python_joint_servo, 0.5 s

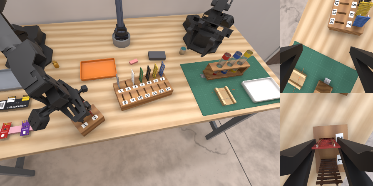R joints 29 25 80 19 76 83, 439 -183 103, -16 27 -95, 85 52 1, 29. L joints 39 -20 119 2 53 147, 325 245 205, 35 -32 -88, -91 -35 -23, 66. Camera 699 -71 588, -50 15 -85, 20 98 6
right.servo_j([0.512, 0.441, 1.390, 0.333, 1.328, 1.449])
right.gripper.move(0.029)
left.servo_j([0.687, -0.344, 2.070, 0.037, 0.921, 2.563])
left.gripper.move(0.066)

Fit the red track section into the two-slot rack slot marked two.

right.servo_j([0.512, 0.448, 1.395, 0.336, 1.317, 1.443])
right.gripper.move(0.050)
left.gripper.move(0.055)
